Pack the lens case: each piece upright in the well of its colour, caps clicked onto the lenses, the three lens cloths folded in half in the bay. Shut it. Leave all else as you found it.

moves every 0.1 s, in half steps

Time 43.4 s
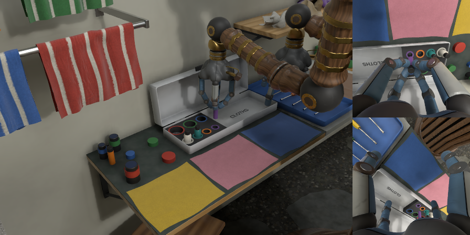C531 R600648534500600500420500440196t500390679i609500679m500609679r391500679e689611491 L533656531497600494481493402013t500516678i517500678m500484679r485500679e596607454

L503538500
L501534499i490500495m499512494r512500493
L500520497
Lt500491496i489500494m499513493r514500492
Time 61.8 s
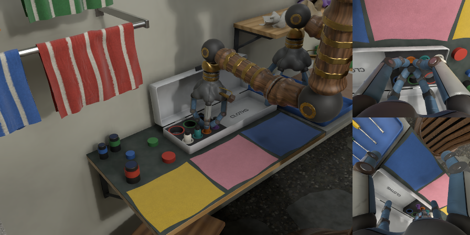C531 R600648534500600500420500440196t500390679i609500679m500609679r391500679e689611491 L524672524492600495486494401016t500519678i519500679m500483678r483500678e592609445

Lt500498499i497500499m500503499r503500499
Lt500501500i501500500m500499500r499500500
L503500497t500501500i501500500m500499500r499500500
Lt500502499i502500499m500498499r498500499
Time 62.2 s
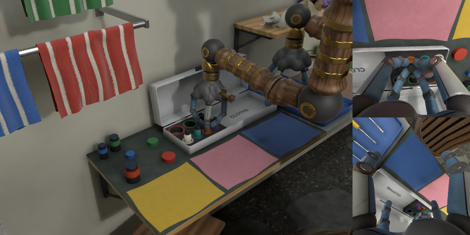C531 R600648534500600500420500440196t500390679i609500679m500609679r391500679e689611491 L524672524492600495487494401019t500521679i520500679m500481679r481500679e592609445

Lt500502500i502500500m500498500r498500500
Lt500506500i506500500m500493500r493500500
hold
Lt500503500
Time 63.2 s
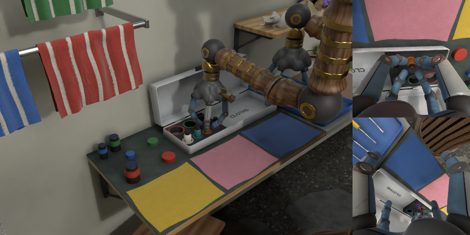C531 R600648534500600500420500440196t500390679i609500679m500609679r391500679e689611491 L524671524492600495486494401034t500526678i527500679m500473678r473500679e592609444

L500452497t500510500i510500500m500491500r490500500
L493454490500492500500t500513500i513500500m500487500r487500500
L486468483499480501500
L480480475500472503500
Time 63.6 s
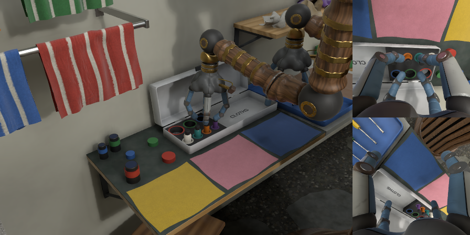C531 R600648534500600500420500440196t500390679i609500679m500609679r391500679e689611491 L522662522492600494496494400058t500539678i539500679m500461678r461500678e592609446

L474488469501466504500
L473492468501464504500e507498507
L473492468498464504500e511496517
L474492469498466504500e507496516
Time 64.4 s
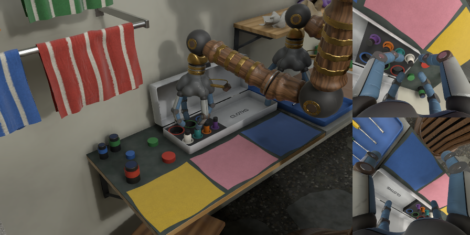C531 R600648534500600500420500440196t500390679i609500679m500609679r391500679e689611491 L509659509491599490549496413060t500540678i540500679m500460678r460500679e594608449

L467498471501466507500
L468500472500466508500e508494520
L468500472500466508500e508494526
L468500472500464508500e503494524
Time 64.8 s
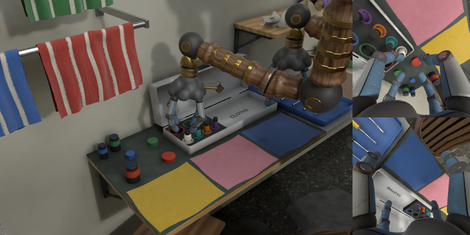C531 R600648534500600500420500440196t500390679i609500679m500609679r391500679e689611491 L501660502488598487571499430060t500540678i540500679m500460678r460500679e595607453

L467500471500464508500e501494524
L467500471501466510500e501492524
L467500471501466510500
L467500471500466508500
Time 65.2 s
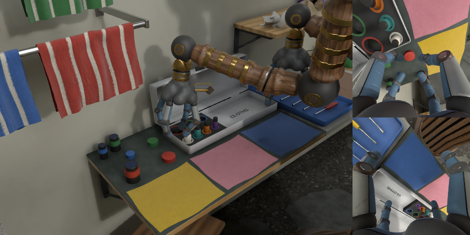C531 R600648534500600500420500440196t500390679i609500679m500609679r391500679e689611491 L493660496486598484587505451060t500540678i540500679m500460678r460500679e595606458

L467500473500466508500
L467498473500464508500
L467498471503464509500
L467500471501466510500
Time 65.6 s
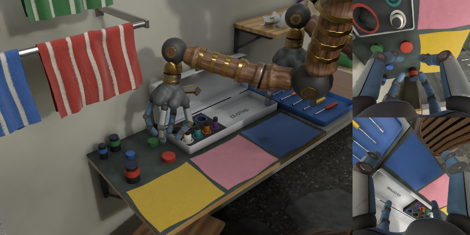C531 R600648534500600500420500440196t500390679i609500679m500609679r391500679e689611491 L486660491486597481596509474061t500540678i540500679m500460678r460500679e593603465

L467500471500466508500
L467498471500466508500
L468500472500466508500
L467500473501466510500
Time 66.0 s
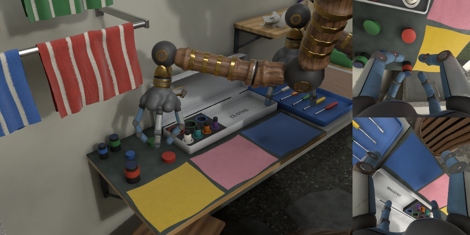C531 R600648534500600500420500440196t500390679i609500679m500609679r391500679e689611491 L478660483486596477599515503061t500540678i540500679m500460678r460500679e589601471

L466498472501466510500
L467500471501468507500
L466504472501472507500e471482530
L463510469500484506500
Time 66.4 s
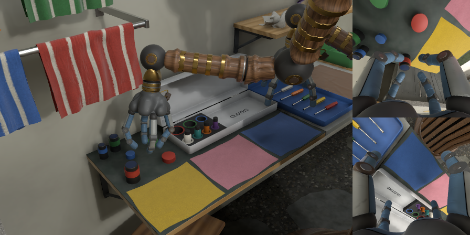C531 R600648534500600500420500440196t500390679i609500679m500609679r391500679e689611491 L470661477487596475594520526061t500540678i540500679m500460678r460500679e583597478

L463516469
L462518468
L460518469
L461520470
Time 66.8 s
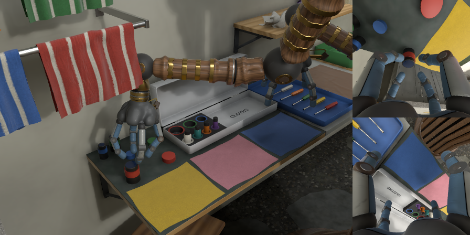C531 R600648533500600500420500440196t500390679i609500679m500609679r391500679e689611491 L461666470487596474594520526061t500540678i540500679m500460678r460500679e575597478

L468520475
L482512484
hold
hold
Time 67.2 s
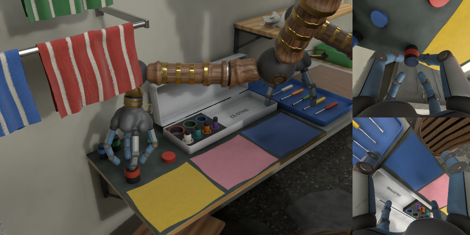C531 R600648534500600500420500440196t500390679i609500679m500609679r391500679e689611491 L457668468486596474594521526061t500540678i540500679m500460678r460500679e570596477

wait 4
L503498500
hold
hold
hold
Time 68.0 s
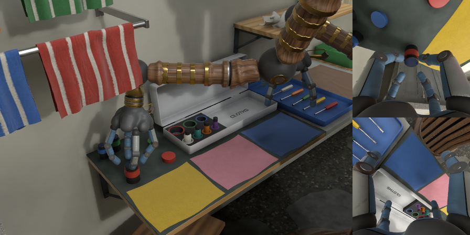C531 R600648534500600500420500440196t500390679i609500679m500609679r391500679e689611491 L457668468486596474594521526061t500540678i540500679m500460678r460500679e571596477

L504508504
L507518507501498499500
L505522506
L504520502500500500500
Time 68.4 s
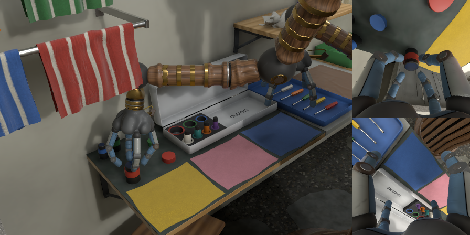C531 R600648534500600500420500440196t500390679i609500679m500609679r391500679e689611491 L458672469487596475594520527061t500540678i540500679m500460678r460500679e571596477

L503518500
L503516500
L501510499
hold
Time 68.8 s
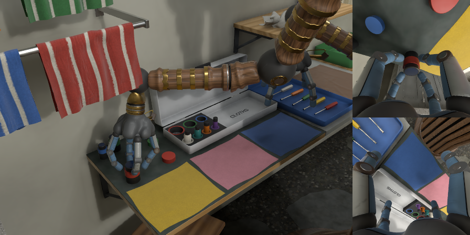C531 R600648534500600500420500440196t500390679i609500679m500609679r391500679e689611491 L458676469487596474594520527061t500540678i540500679m500460678r460500679e570597476

hold
hold
Lt500496500i495500500m500504500r504500500
hold
Li495500500r504500500
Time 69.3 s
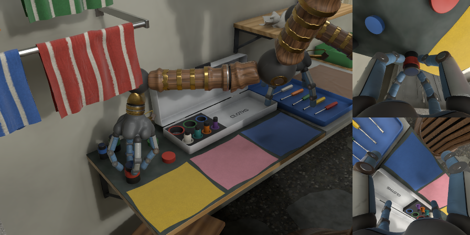C531 R600648534500600500420500440196t500390679i609500679m500609679r391500679e689611491 L458676469487596474594520527054t500537678i536500679m500463678r463500679e570597476

Lt500496500i495500500m500504500r505500500
Li495500500m500504500
Lt500496500i495500500r505500500
Lt500496501i495500500m500504501r500499500
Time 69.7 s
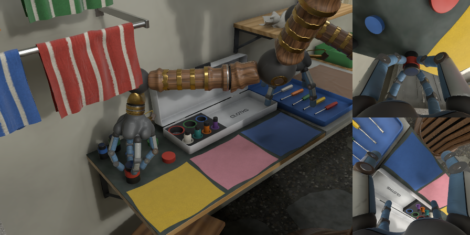C531 R600648534500600500420500440196t500390679i609500679m500609679r391500679e689611491 L458676469487596474594520527047t500533678i532500679m500466678r466500679e570597476

Lt500496501i499500500m500504501r499500500
L503498500t500501500i498500499m500501500r502500499
Lt500496497i491500496m500508496r511500496
Lt500490494i483500492m501516492r518500493
Lt500486493i478500489m500521489r522500490
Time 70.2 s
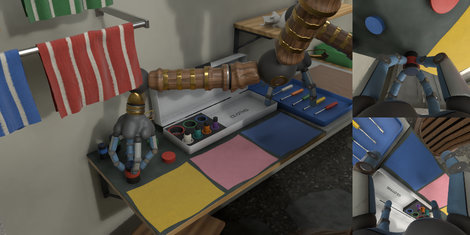C531 R600648534500600500420500440196t500390679i609500679m500609679r391500679e689611491 L458676469487596474594520527043t500531678i530500679m500468678r468500678e570597476

L503494500t500487494m500519491
L506480500
L508466506500504500500e508496512
L520462528499516501500e525502507
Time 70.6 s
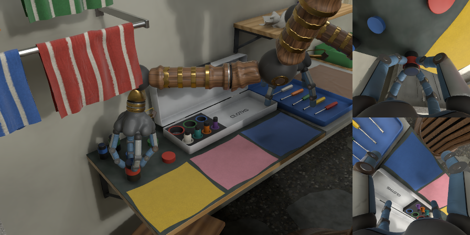C531 R600648533500600500420500440196t500390679i609500679m500609679r391500679e689611491 L458672470486596475595520526041t500530678i529501678m500469678r468500678e572597477

L534464548499526501500
L542468557500532500500
L542470557500536500500
L538474552500536500500
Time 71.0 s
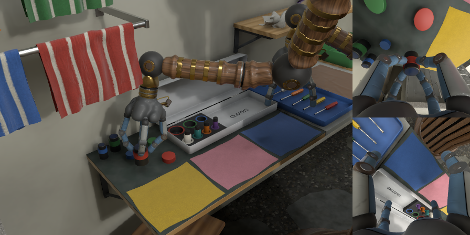C531 R600648534500600500420500440196t500390679i609500679m500609679r391500679e689611491 L466665482480595478598521503041t500530678i529500678m500469678r468500678e582600473

L531480545499536499500
L521488535500534497500
L515492525501534499500e511510476
L513494520500536500500e509510472
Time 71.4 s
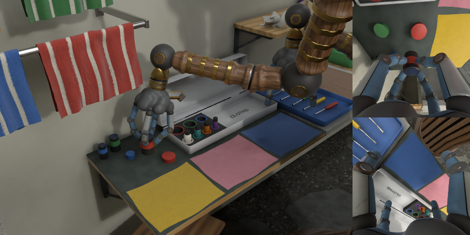C531 R600648534500600500420500440196t500390679i609500679m500609679r391500679e689611491 L471662490475596484595521476041t500530678i529500678m500469678r468500678e586603466

L515494519500536500500
L515494519501534499500
L513494520501534499500
L513494520500536500500
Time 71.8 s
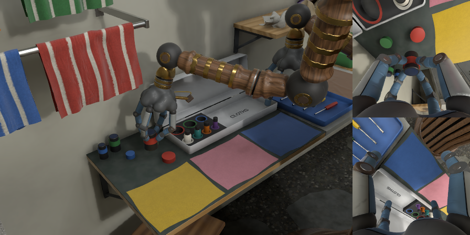C531 R600648534500600500420500440196t500390679i609500679m500609679r391500679e689611491 L473662495472596491585520452041t500530678i529500678m500469678r468500678e587606458

L515494522500536500500
L513494520500534500500
L512494519500534500500
L512494519501536499500e496506479
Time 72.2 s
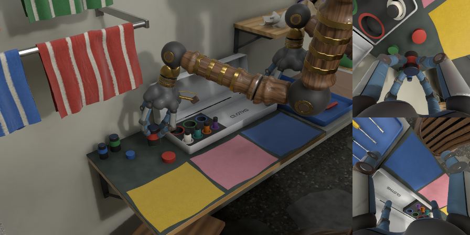C531 R600648534500600500420500440196t500390679i609500679m500609679r391500679e689611491 L476661500471596499569520430041t500530678i529500678m500469678r468500678e586608450

L513494520501536499500e496506481
L513494520500534500500t500488495i479499489m500517492e494504481
L513494520500534500500e493502484
L513494520503536500500e495502488
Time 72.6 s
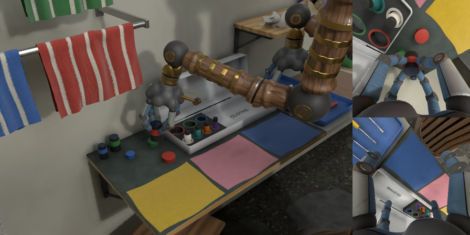C531 R600648534500600500420500440196t500390679i609500679m500609679r391500679e689611491 L478660506472596507547520414041t500530678i529500678m500469678r468500678e585609445

L513494520503536500500e496502493
L512494522500534500500e496500498
L513494523500534500500e497500503
L523496531500528500500e501500501
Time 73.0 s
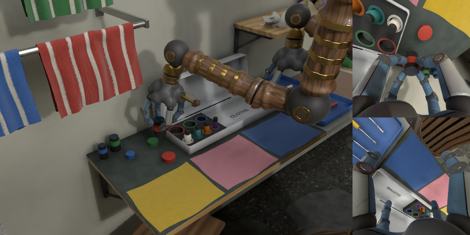C531 R600648534500600500420500440196t500390679i609500679m500609679r391500679e689611491 L480660510474596513526520405041t500530678i529500678m500469678r468500678e584610443

L535498541500522500500e504500502
L542498545500520500500e507498504
L544500547501518501500e508498509
L541504544503516500500e508500509
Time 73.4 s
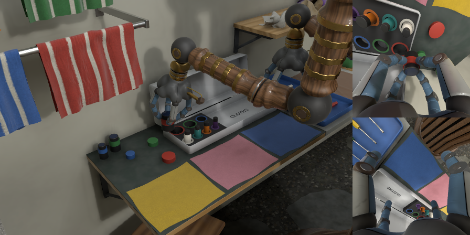C531 R600648534500600500420500440196t500390679i609500679m500609679r391500679e689611491 L488660520477596518509520402041t500530678i529500678m500469678r468500678e585610443

L536508535501512499500e505500509
L527514524500506500500
L519518515500502500500
L510512505
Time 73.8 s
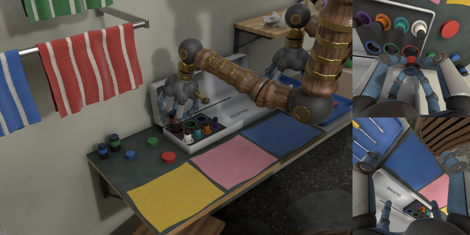C531 R600648534500600500420500440196t500390679i609500679m500609679r391500679e689611491 L495663527479596519501520402041t500530678i529500678m500469678r468500678e585610443

hold
hold
L501498499r521500489
L504502499
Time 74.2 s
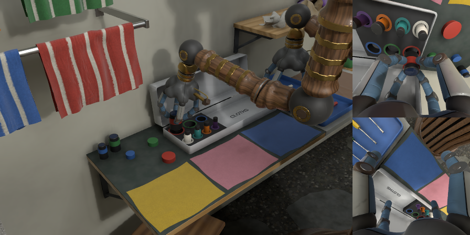C531 R600648534500600500420500440196t500390679i609500679m500609679r391500679e689611491 L495664528479596520501521402041t500530678i529500678m500469678r468500678e585610443

L506506500
L504508499
L501508499
L501510499
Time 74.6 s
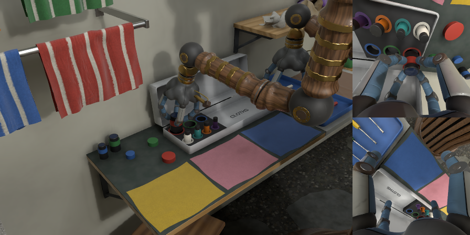C531 R600648534500600500420500440196t500390679i609500679m500609679r391500679e689611491 L495667528479596520501521402041t500530678i529500678m500469678r468500678e585610442

L501508499
L501508499
L504508499i478499489m500516493
L504508499
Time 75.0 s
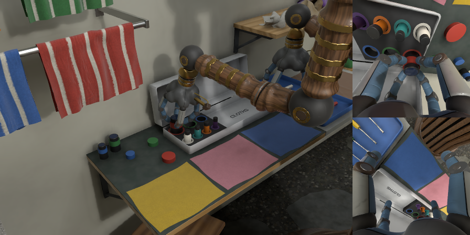C531 R600648534500600500420500440196t500390679i609500679m500609679r391500679e689611491 L495669528479596520501520402041t500530678i529500678m500469678r468500678e585610441

L501510499
L501510499
L503508500
L503508500
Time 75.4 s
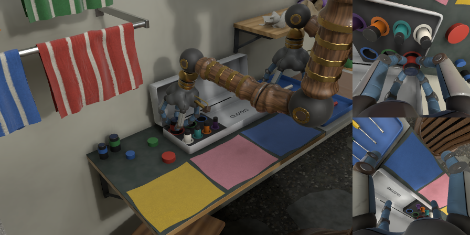C531 R600648534500600500420500440196t500390679i609500679m500609679r391500679e689611491 L495671528479596520501520402041t500530678i529500678m500469678r468500678e585610441

L503508497
L503508497
L503508500
L503508500
